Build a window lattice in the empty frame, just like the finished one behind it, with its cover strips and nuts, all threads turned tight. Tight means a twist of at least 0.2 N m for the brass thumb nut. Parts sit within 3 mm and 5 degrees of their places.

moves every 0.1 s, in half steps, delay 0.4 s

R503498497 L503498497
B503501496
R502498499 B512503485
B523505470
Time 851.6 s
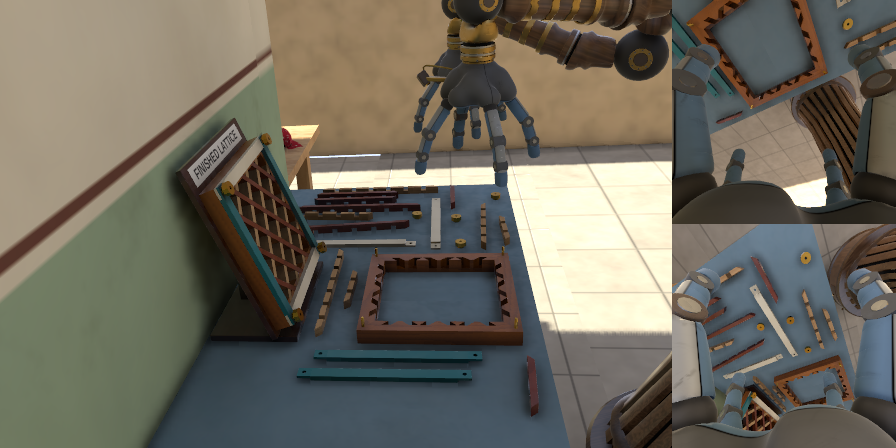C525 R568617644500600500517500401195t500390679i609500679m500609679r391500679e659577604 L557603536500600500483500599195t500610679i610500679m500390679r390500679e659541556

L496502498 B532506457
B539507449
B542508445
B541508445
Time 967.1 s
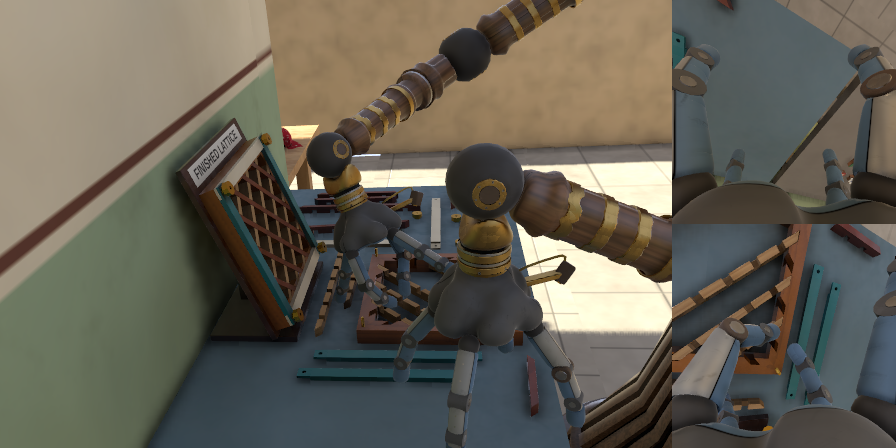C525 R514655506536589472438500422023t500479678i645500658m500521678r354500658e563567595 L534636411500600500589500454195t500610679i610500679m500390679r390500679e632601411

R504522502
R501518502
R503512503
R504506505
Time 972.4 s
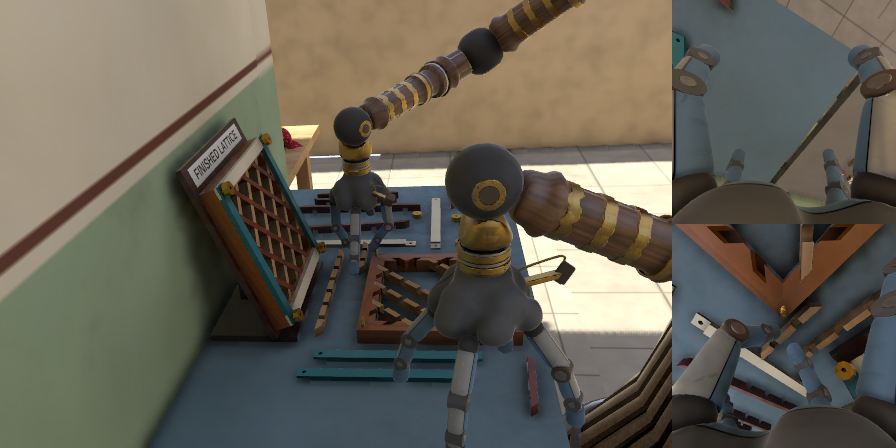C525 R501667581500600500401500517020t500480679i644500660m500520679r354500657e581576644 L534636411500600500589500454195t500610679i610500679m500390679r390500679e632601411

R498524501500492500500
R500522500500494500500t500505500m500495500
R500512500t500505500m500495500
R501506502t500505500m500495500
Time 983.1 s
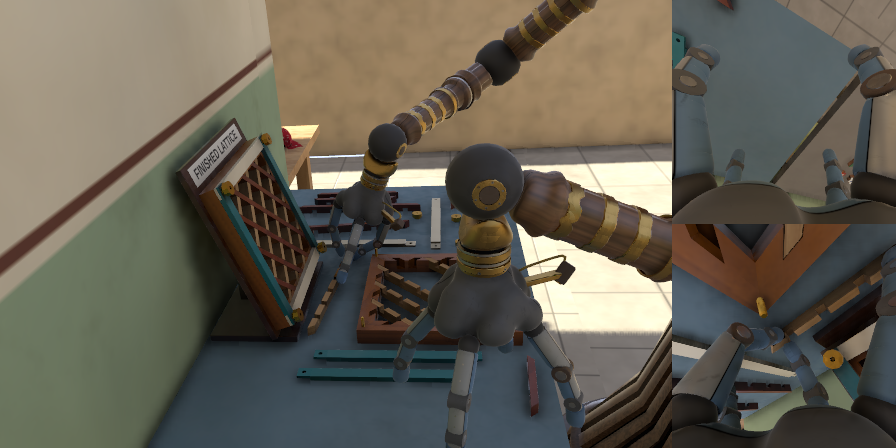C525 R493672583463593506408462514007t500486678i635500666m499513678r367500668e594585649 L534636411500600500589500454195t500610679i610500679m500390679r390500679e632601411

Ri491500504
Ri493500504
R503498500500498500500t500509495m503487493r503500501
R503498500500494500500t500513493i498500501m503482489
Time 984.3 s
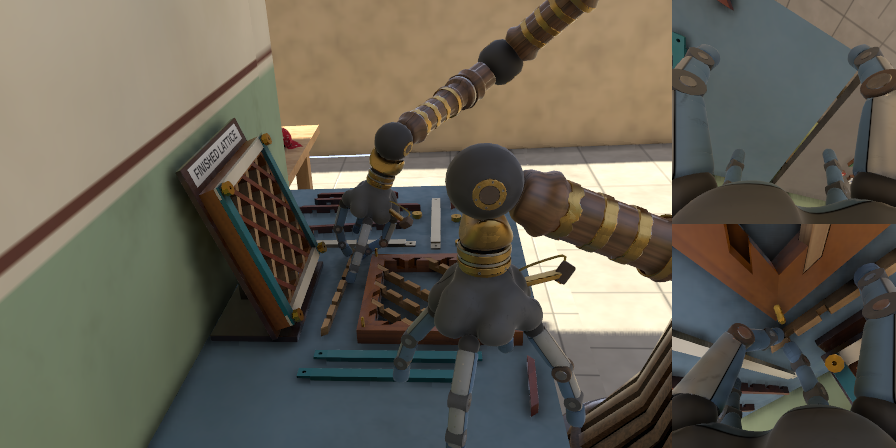C525 R495672582463593503407463506007t500486678i616500677m499512678r381500676e595584651 L534636411500600500589500454195t500610679i610500679m500390679r390500679e632601411

hold
Rt499510494m502486491
Rt500503498m501495497
Rt500499500m500501500r499500500
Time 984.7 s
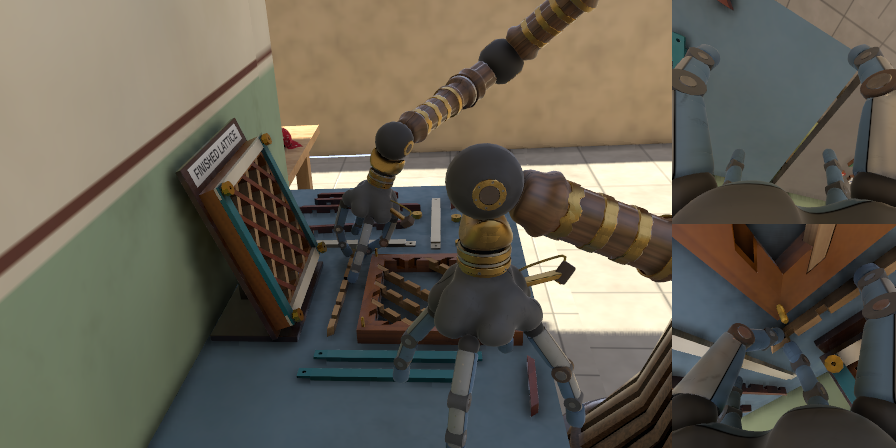C525 R495672582462593502408462505007t500486678i616500677m499512678r384500677e595584652 L534636411500600500589500454195t500610679i610500679m500390679r390500679e632601411

Rt500499500m500501500
Rt500498500m500501500
Rt500497500m500501499r501500500
Rt500496500m500503499r501500500
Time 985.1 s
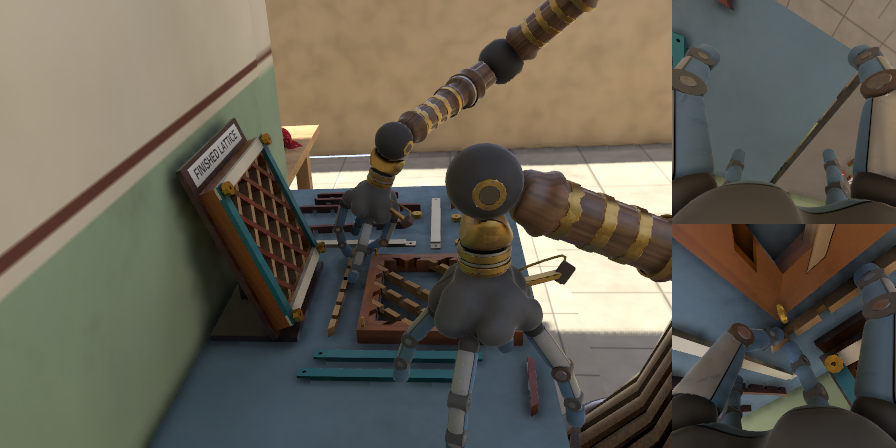C525 R495672582462593502408462505008t500486678i616500677m499514678r385500677e595584652 L534636411500600500589500454195t500610679i610500679m500390679r390500679e632601411

hold
Rt500499500i507500497m501503500r493500496
Ri517500491m501502501r481500490
Rt500500501i517500490r480500488
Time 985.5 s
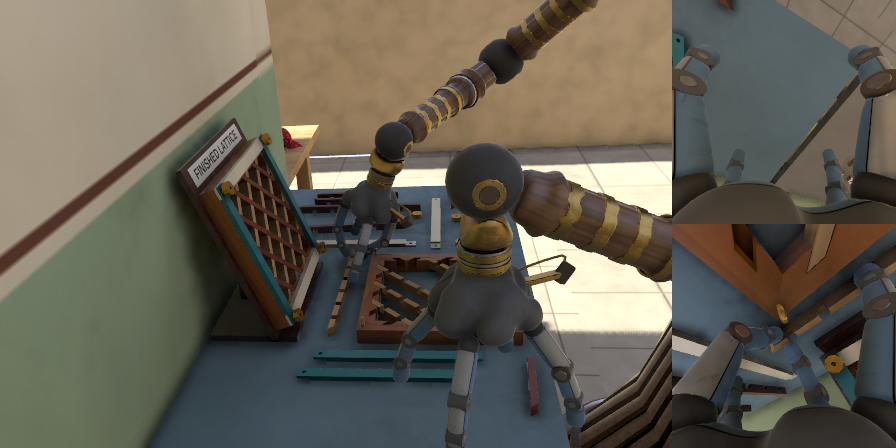C525 R495672582462593502408462505013t500483678i616500677m499515678r384500677e595584652 L534636411500600500589500454195t500610679i610500679m500390679r390500679e632601411

Ri516500489r481500487
Ri515500489r487500490
R503494500t500499500
R503488500r496500497e493490503
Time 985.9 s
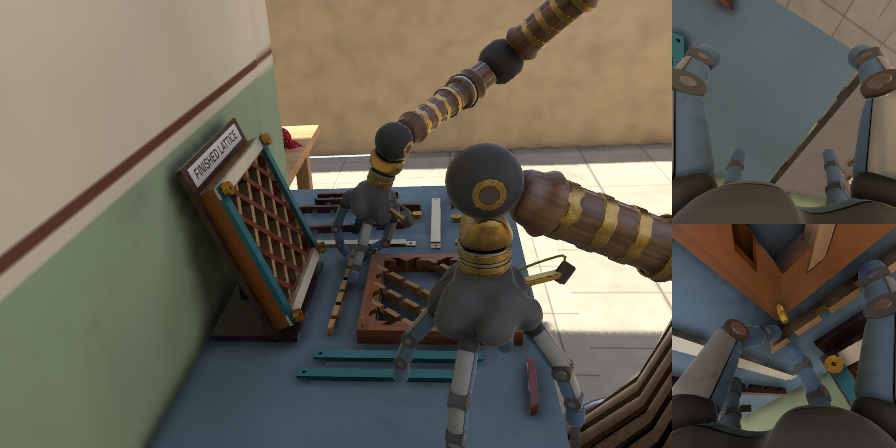C525 R495672582462593502408462505018t500481678i627500672m499519678r372500671e595584652 L534636411500600500589500454195t500610679i610500679m500390679r390500679e632601411

R501476502i502500498r498500498
R500462497500500497500r498500499
R497446484499502493500i501500499
R493440467500504487500
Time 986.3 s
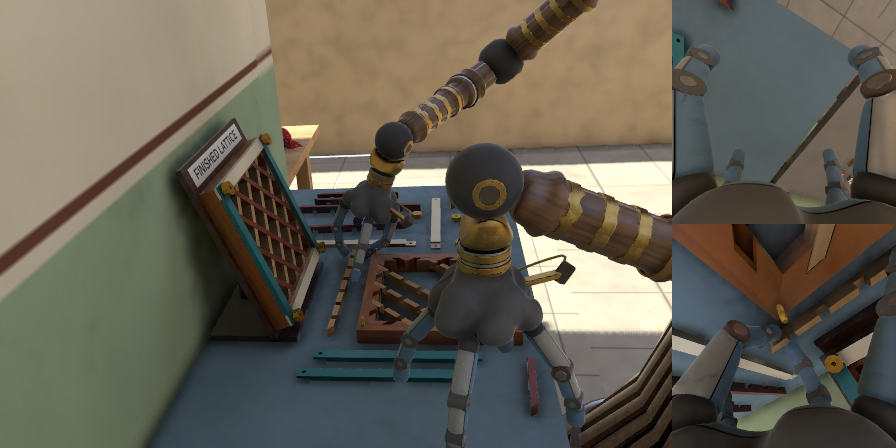C525 R495671582462593502408462505019t500481679i644500659m500519679r357500659e595583652 L534636411500600500589500454195t500610679i610500679m500390679r390500679e632601411

R490452444499506480500i501500499e434468453
R485470425498506476500e424468428
R483486416497508474500m500501500e427472410
R483500416497508474500e434476399
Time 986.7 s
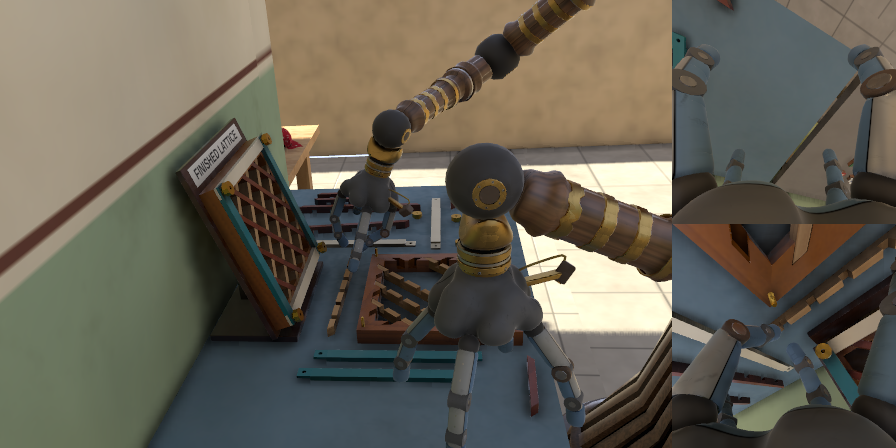C525 R495661580466594502406466506019t500480679i645500658m500519679r354500658e589579651 L534635412500600500589500454195t500610679i610500679m500390679r390500679e632601411

R485514422497508474500e444480396
R487524430497506477500
R491532451496504485500
R494540471498502494500
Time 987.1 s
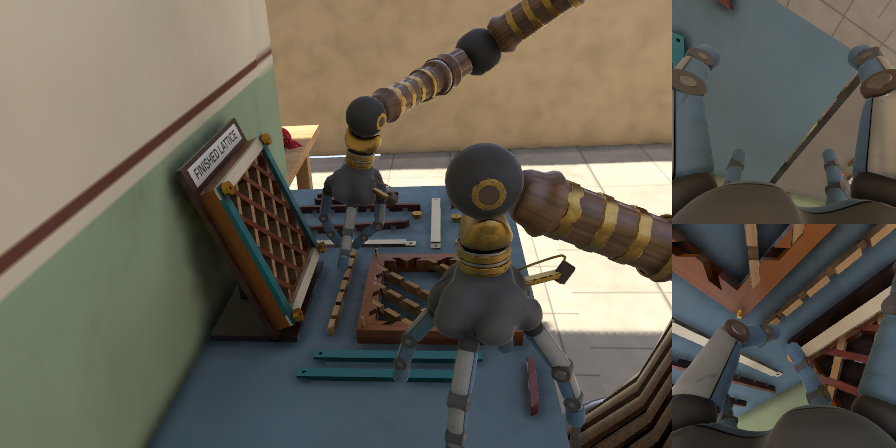C525 R491656563484599502402484512020t500480679i646500657m500519679r354500658e574573633 L534636411500600500589500454195t500610679i610500679m500390679r390500679e632601411

R500534490499502498500
R502522499
R501510502
hold
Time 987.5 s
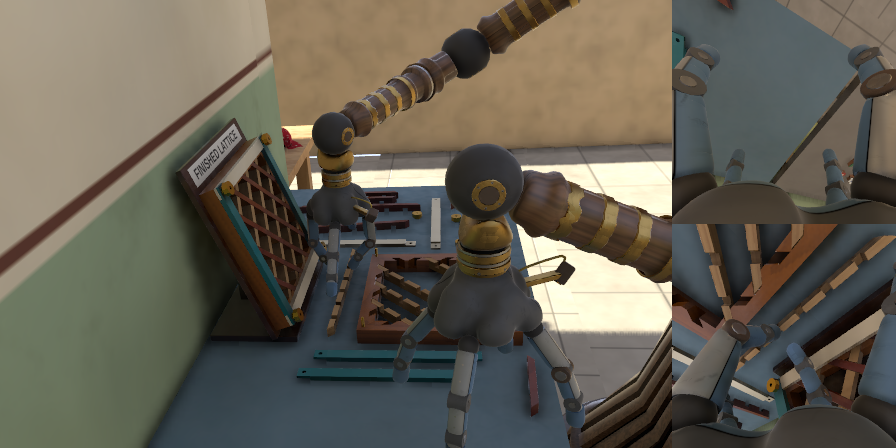C525 R489663549500600500401500516020t500480679i646500657m500520679r354500658e567572614 L534636411500600500589500454195t500610679i610500679m500390679r390500679e632601411

hold
hold
R503514503t500503500m500497500
R501526502t500505500m500495500
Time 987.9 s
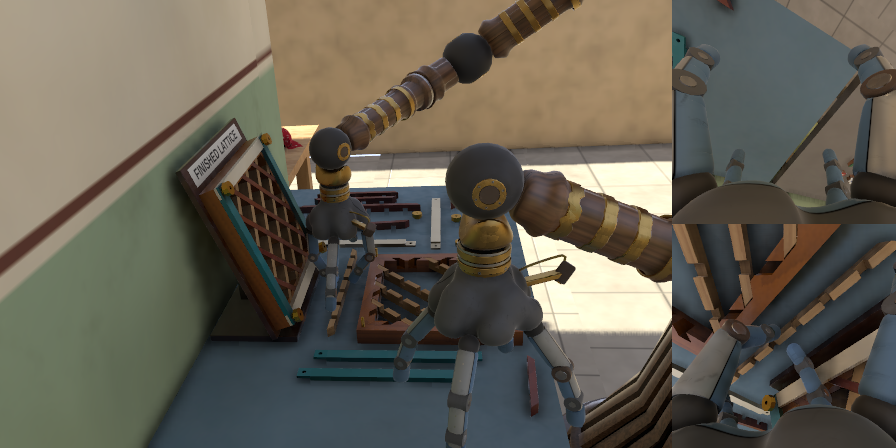C525 R489667548500600500401500517020t500480679i646500657m500520679r354500658e567572612 L534636411500600500589500454195t500610679i610500679m500390679r390500679e632601411

R501522502t500505500
R501512502t500505500m500495500
Rt500505500m500495500
Rt500501500m500499500
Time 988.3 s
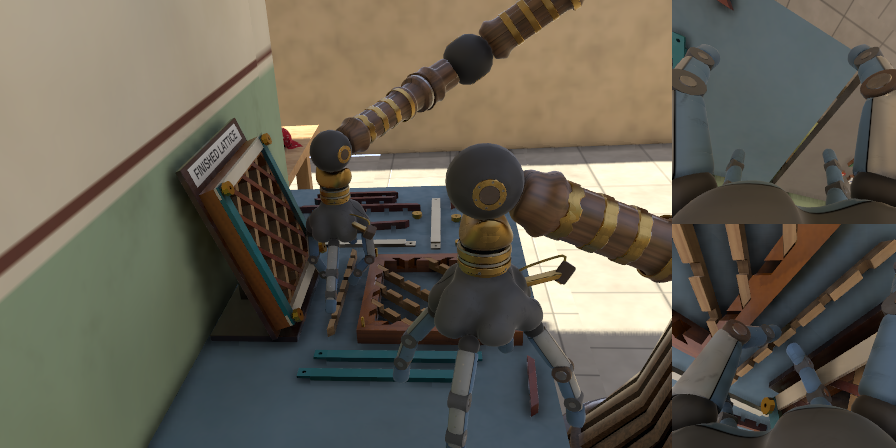C525 R489670548500600500401500517016t500483679i646500657m500518679r354500658e568573611 L534636411500600500589500454195t500610679i610500679m500390679r390500679e632601411

Rt500505497i498500502m500492495r502500502
Rt500510493i493500506m500484490r506500505
Rt500513492i503500497m500481488r497500497
Ri503500497r497500497
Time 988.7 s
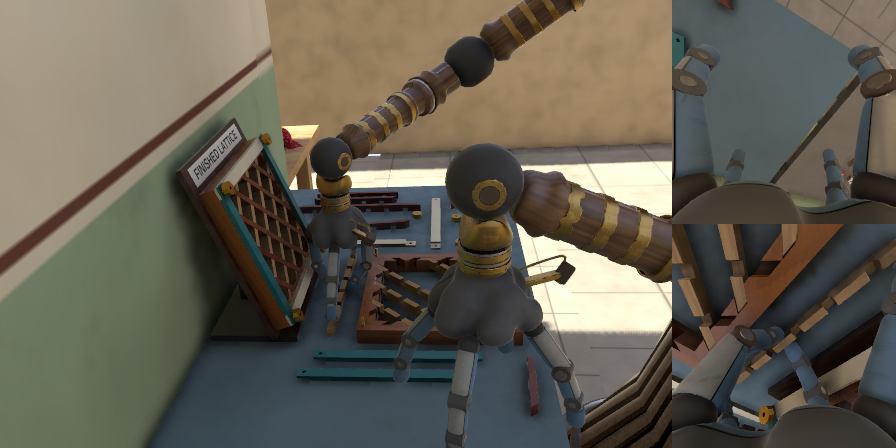C525 R488672548500600500401500517009t500486680i646500657m500515680r354500658e568574610 L534636411500600500589500454195t500610679i610500679m500390679r390500679e632601411

Ri503500497r497500497
Ri503500497r497500497
Ri502500498
Ri501500499
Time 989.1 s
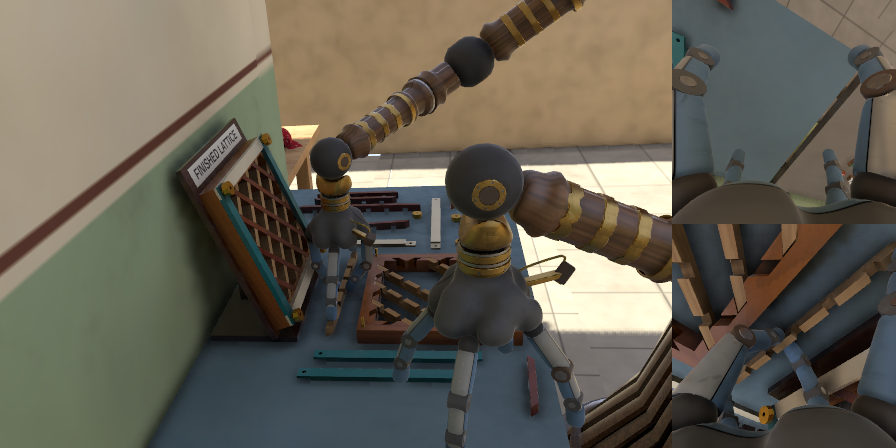C525 R488672548500600500401500517006t500487678i646500657m499513678r354500658e568574610 L534636411500600500589500454195t500610679i610500679m500390679r390500679e632601411

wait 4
R503496500
R503492500
R503484503
R503476503
R504462502e492484512
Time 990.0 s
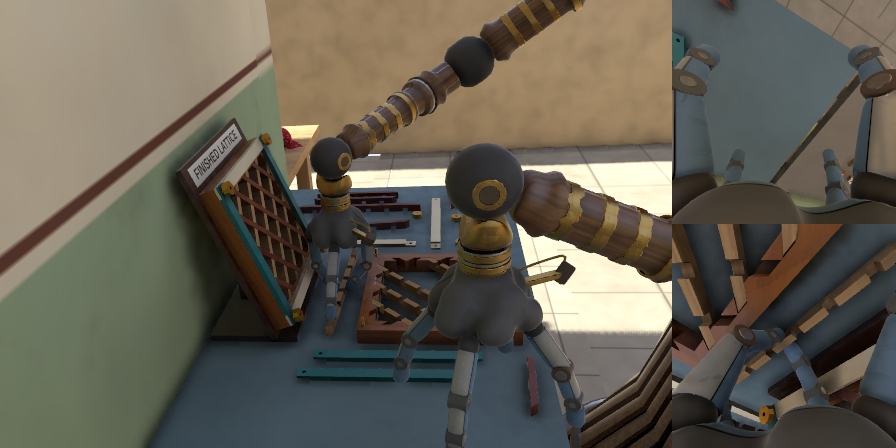C525 R488672548500600500401500517006t500487678i648500656m499513678r352500655e568574610 L534636411500600500589500454195t500610679i610500679m500390679r390500679e632601411

R510452500500498500500e491480520
R530446496500490500500
R552446491500480500500
R565462488500472497500
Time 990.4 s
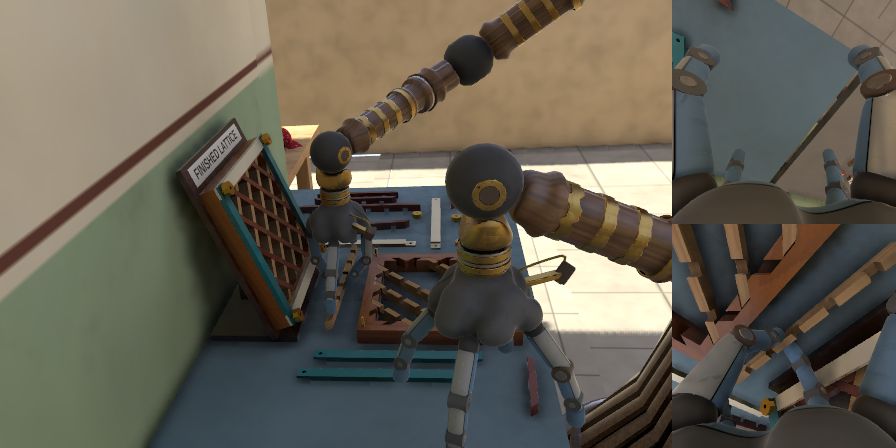C525 R489667548500600500401500517006t500487678i648500656m499513678r352500655e567572613 L534636411500600500589500454195t500610679i610500679m500390679r390500679e632601411

R571480486500468497500
R574492484499466498500e513508528
R577498484499464498500
R577500487500464497500
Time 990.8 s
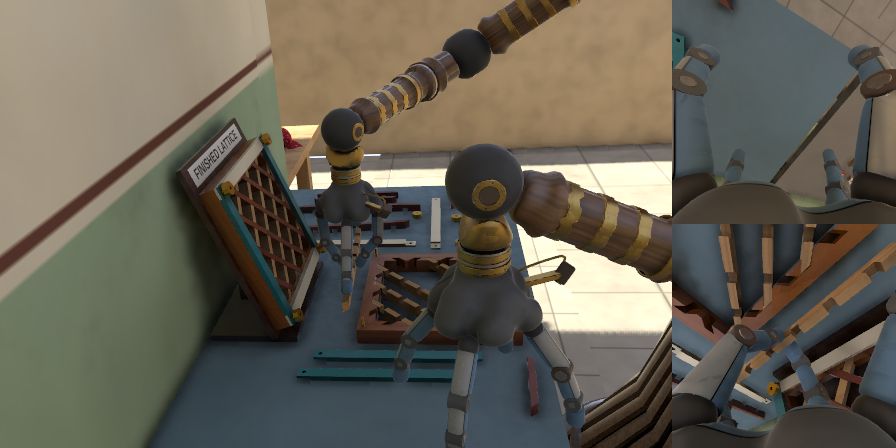C525 R498656546499600500400499503006t500487678i648500656m499513678r352500655e569572622 L534636411500600500589500454195t500610679i610500679m500390679r390500679e632601411

R575500485502466499500
R575500485502466499500e508504516
R575500485500466497500e505500516
R573502485499466498500e507504512
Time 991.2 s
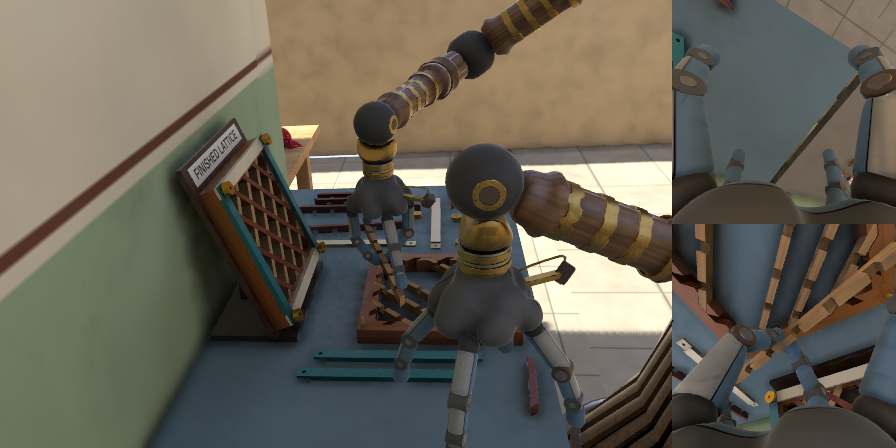C525 R514655542499600500403499476006t500487678i648500656m499513678r352500655e573574629 L534636411500600500589500454195t500610679i610500679m500390679r390500679e632601411

R571508486499468498500e510506510
R564520490500476497500
R552530491500486497500
R532532495500494500500
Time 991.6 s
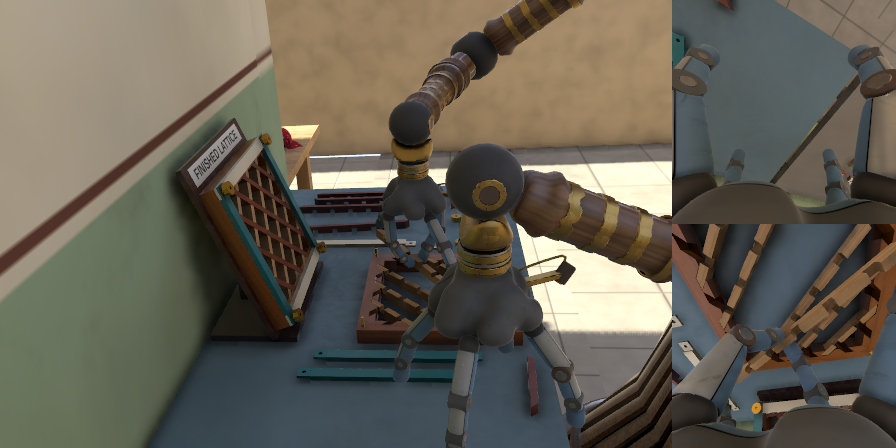C525 R531656538499600500413499451006t500487678i648500656m499513678r352500655e575576632 L534636411500600500589500454195t500610679i610500679m500390679r390500679e632601411

R512524498500498500500
R504512502
hold
hold
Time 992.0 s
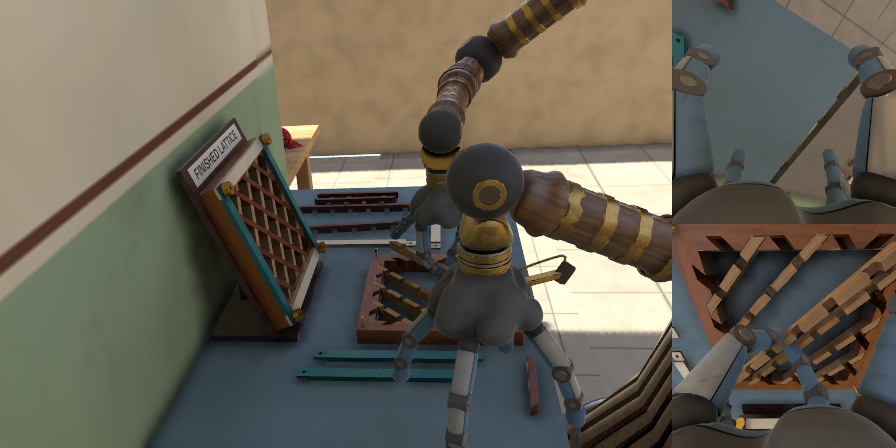C525 R541661536500600500419500441006t500487678i648500656m499513678r352500655e578579633 L534636411500600500589500454195t500610679i610500679m500390679r390500679e632601411

hold
R503500500500498500500
R503504500500496500500
R503506500
R501508502
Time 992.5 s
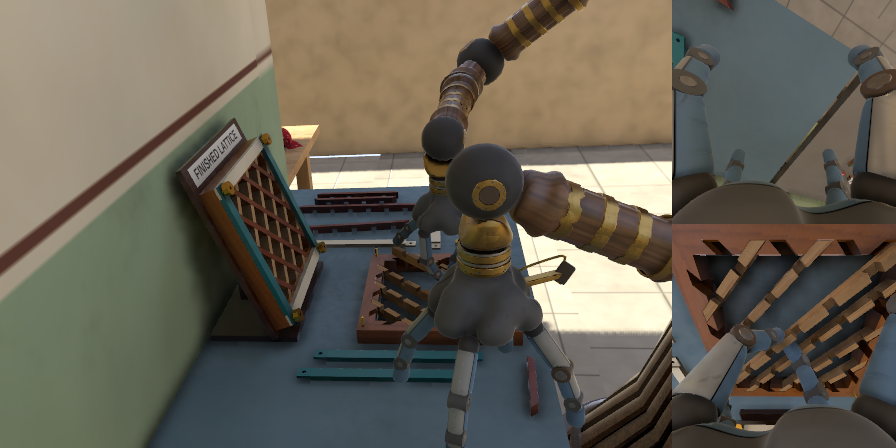C525 R542663536500600500420500441006t500487678i648500656m499513678r352500655e579580633 L534636411500600500589500454195t500610679i610500679m500390679r390500679e632601411

R503510503
R503510503
R501510502
R501510502
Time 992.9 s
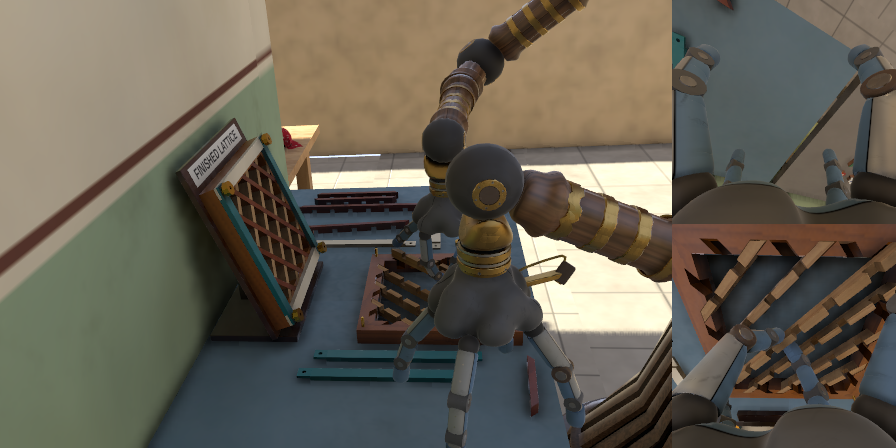C525 R542665536500600500421500439006t500487678i648500656m499513678r352500655e579580632 L534636411500600500589500454195t500610679i610500679m500390679r390500679e632601411

R503510500
R503510500
R501510502
R501508502e497498500
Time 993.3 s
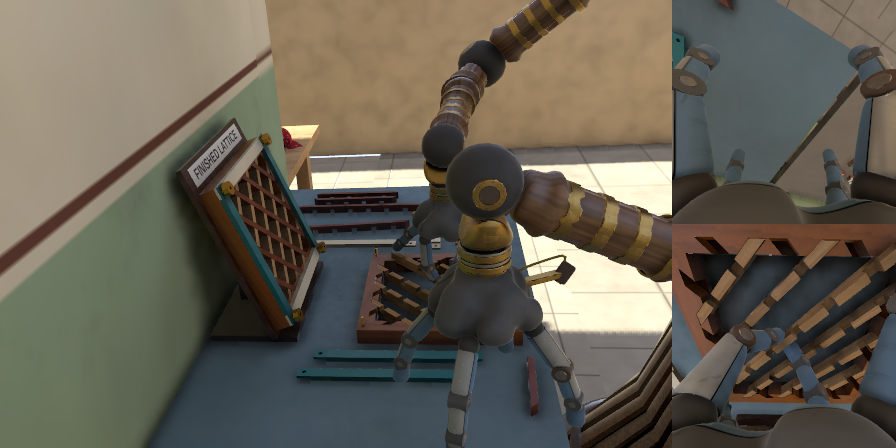C525 R542667536500600500421501439006t500487678i648500656m499513678r352500655e579581632 L534636411500600500589500454195t500610679i610500679m500390679r390500679e632601411

R504506502
hold
hold
R501500502
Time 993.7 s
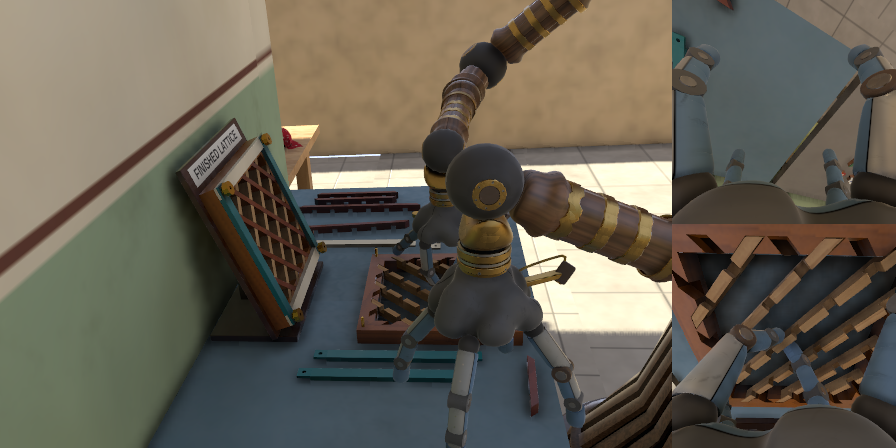C525 R542670536500600500421500439006t500487678i648500656m499513678r352500655e579581631 L534636411500600500589500454195t500610679i610500679m500390679r390500679e632601411

hold
Rt500506497m500491495
Rt500501500m500500501
Rt500499500m500501500
R503502503t500498500m500501500
Rt500498499m500502499
Rt500497499m500502499
Rt500495500i499500501m500505500r501500501
Rm500504500r502500502
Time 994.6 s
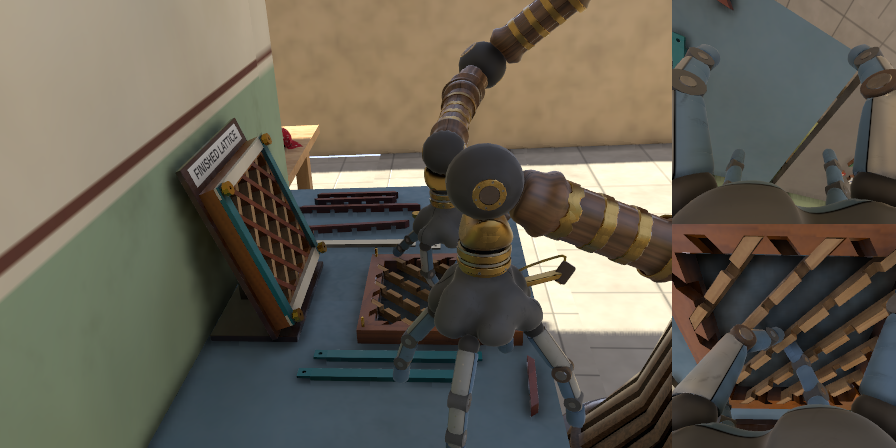C525 R542670536500600500421500439010t500486679i648500656m499515679r352500655e579581631 L534636411500600500589500454195t500610679i610500679m500390679r390500679e632601411

hold
Ri499500501
Rr501500501
Rm501500500
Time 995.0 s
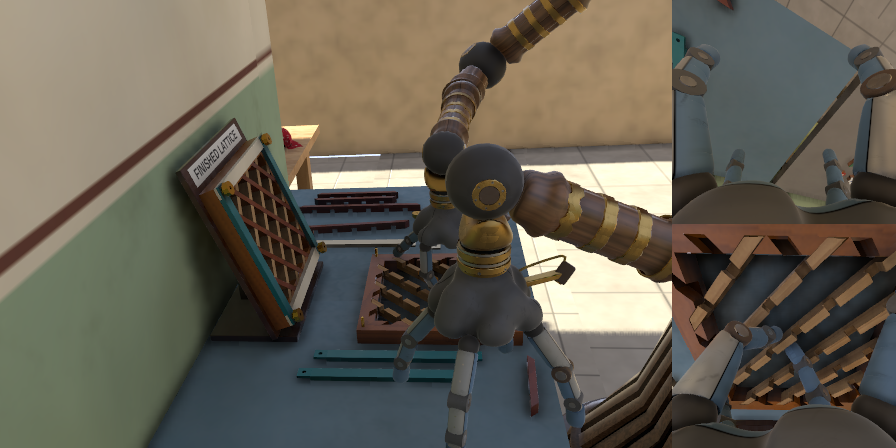C525 R542670536500600500421500439017t500481678i647500656m499518678r352500655e580581631 L534636411500600500589500454195t500610679i610500679m500390679r390500679e632601411

hold
R503498500
R503494500
R501492502
R500482503
R501466504
R506454521
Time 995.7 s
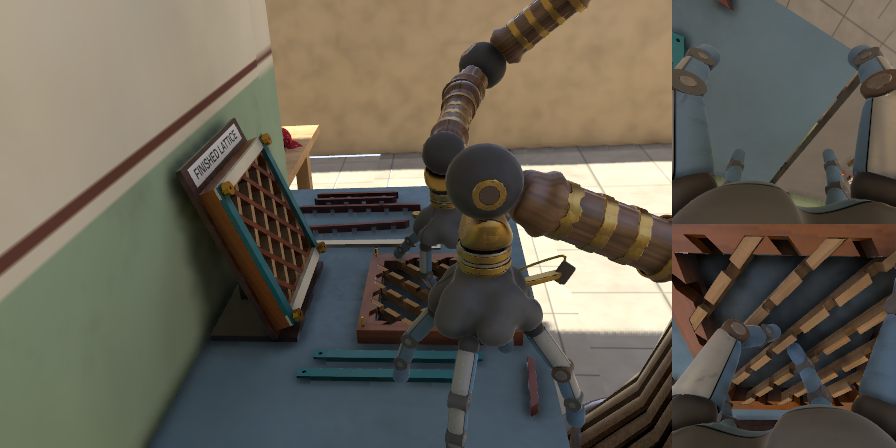C525 R542670536500600500421500439021t500480679i646500657m500520678r354500657e579581631 L534636411500600500589500454195t500610679i610500679m500390679r390500679e632601411

R511448545500502500500e506480549
R514456571500508500500e520482569
R518474591500512500500e539490579
R521490602500516500500e552496584
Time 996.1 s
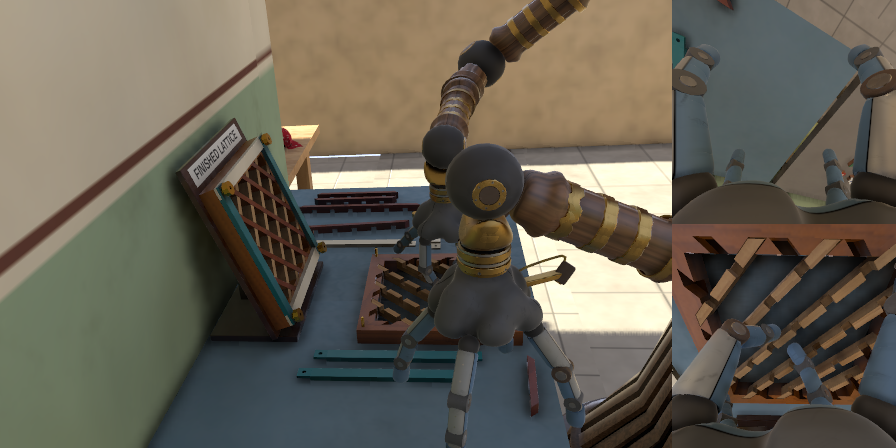C525 R542665537500600500421500439021t500480679i646500657m500520678r354500657e579579634 L534636411500600500589500454195t500610679i610500679m500390679r390500679e632601411

R521498602499520498500e557498580
R520500600500522497500
R519500603502522499500
R519500603502522499500
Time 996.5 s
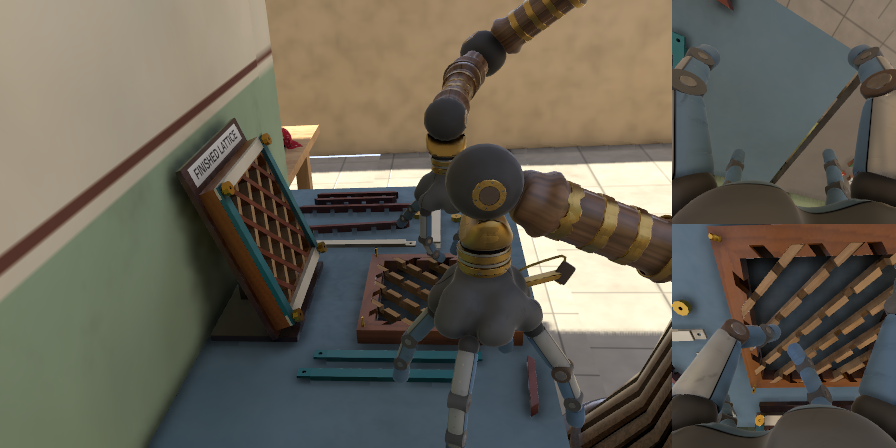C525 R545657553499600500417499445021t500480679i646500657m500520678r354500657e588577652 L534636411500600500589500454195t500610679i610500679m500390679r390500679e632601411

R521500602502522499500e565486564
R521500602502522499500
R518500601502520499500
R520500600502520499500
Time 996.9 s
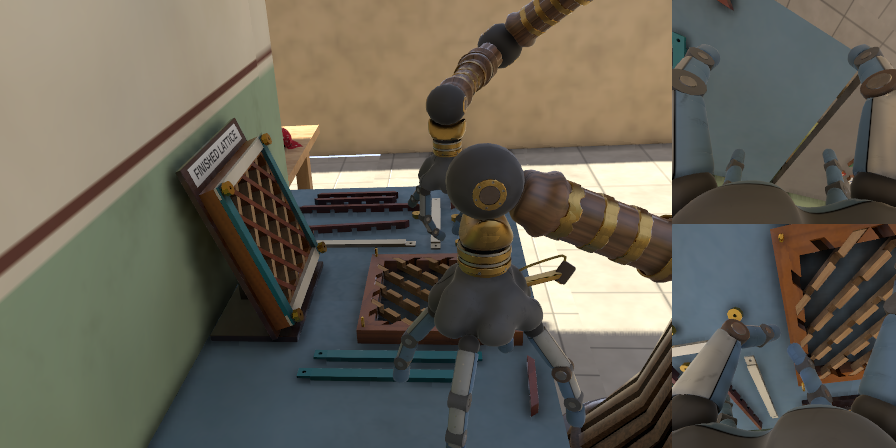C525 R549657576499600499409499459021t500480679i646500657m500520678r354500657e603577668 L534636411500600500589500454195t500610679i610500679m500390679r390500679e632601411

R520498600500522500500e570480549
R520498600500522500500
R520500600502522499500
R520500600502522499500
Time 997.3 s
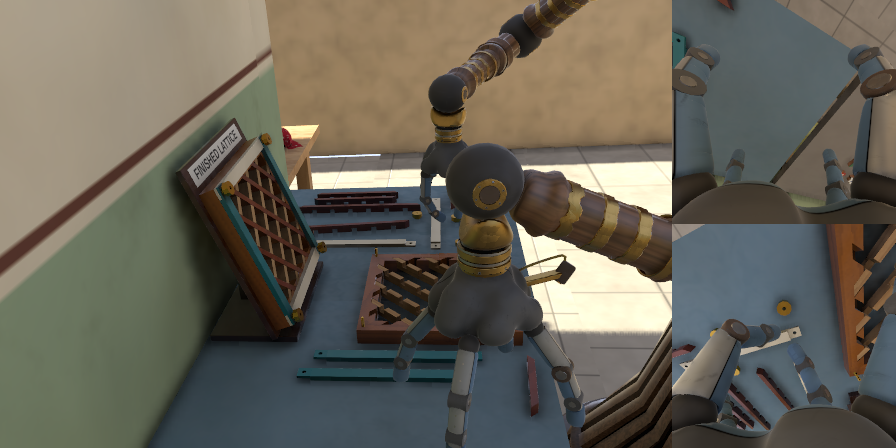C525 R553657598500600500403500475021t500480679i646500657m500520678r354500657e620573681 L534636412500600500589500454195t500610679i610500679m500390679r390500679e632601411

R520500600500522500500
R520500600500520500500e565476527
R520500600502520499500
R520502600502520499500
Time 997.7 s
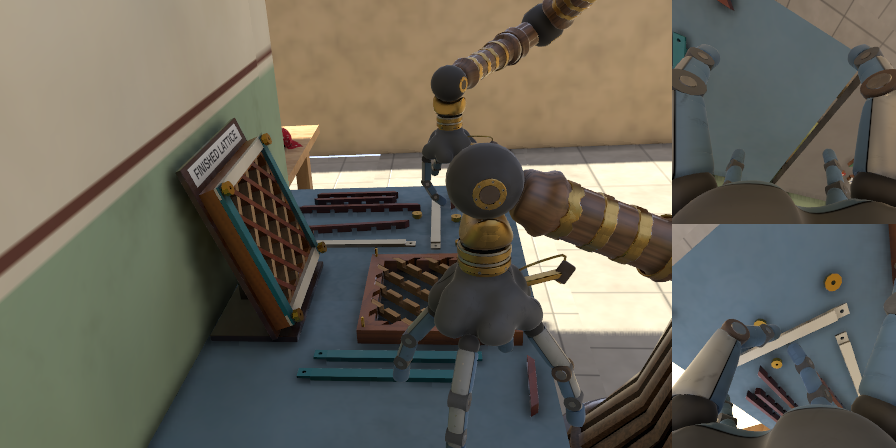C525 R557657621500600500400500492021t500480679i646500657m500520678r354500657e636569690 L534635412500600500589500454195t500610679i610500679m500390679r390500679e631601411

R519510596500516500500
R516524580501510502500
R511538558503506500500
R507540533e509506498
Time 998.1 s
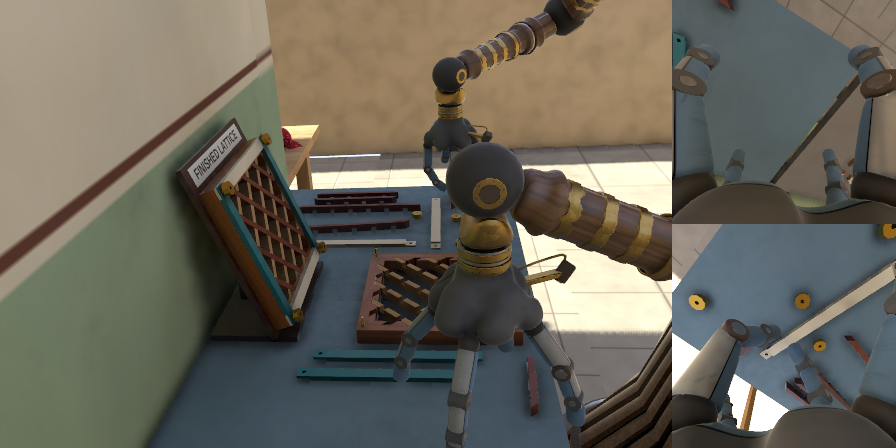C525 R562657643500600500400500508021t500480679i646500657m500520678r354500657e651565695 L534635412500600500589500454195t500610679i610500679m500390679r390500679e632601411

R504532515e500506497
R503520503e500506497
Re500504497
hold
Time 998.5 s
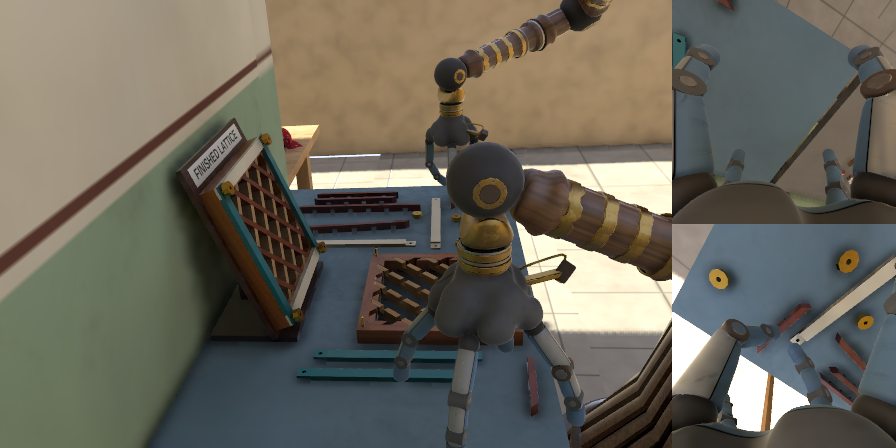C525 R564663659500600500401500515021t500480679i646500657m500520678r354500657e658565695 L534635412500600500589500454195t500610679i610500679m500390679r390500679e631601411

R502500499
hold
R502506499t500505500m500496500
R503520500
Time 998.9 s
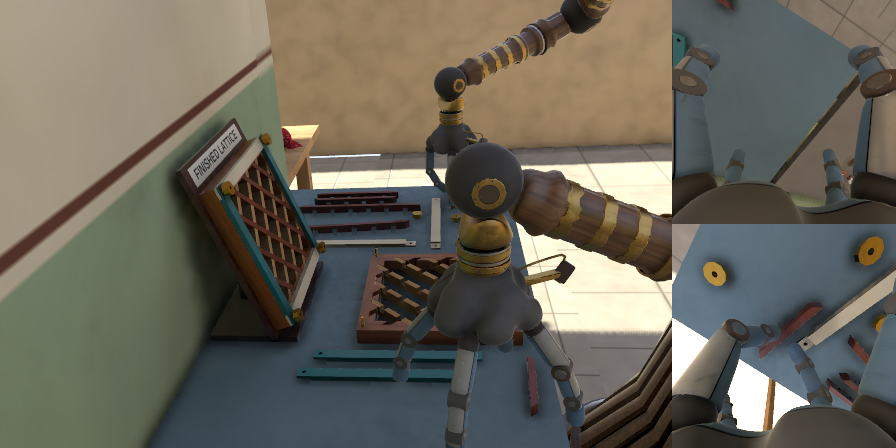C525 R565667660500600500401500515021t500480679i646500657m500520678r354500657e658566695 L534635412500600500589500454195t500610679i610500679m500390679r390500679e631601411

R503524500t500505500m500496500
R500518500t500505500m500495500
R500508500t500505500m500495500
Rt500501500m500499500
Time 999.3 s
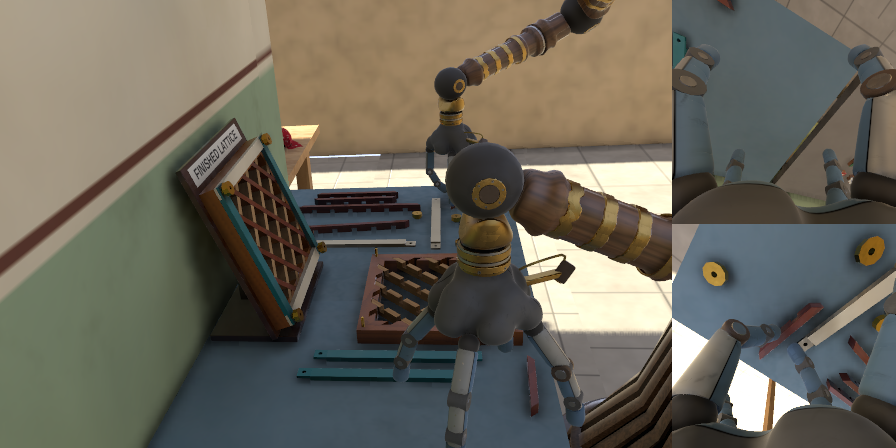C525 R565669660500600500401500515016t500483679i646500657m500519679r354500657e658567694 L534635412500600500589500454195t500610679i610500679m500390679r390500679e631601411

Rt500505496i498500502m500492495r502500502
Rt500510493i494500505m500484490r507500506
Rt500514491i492500506m500480487r507500506
Ri492500506r508500506
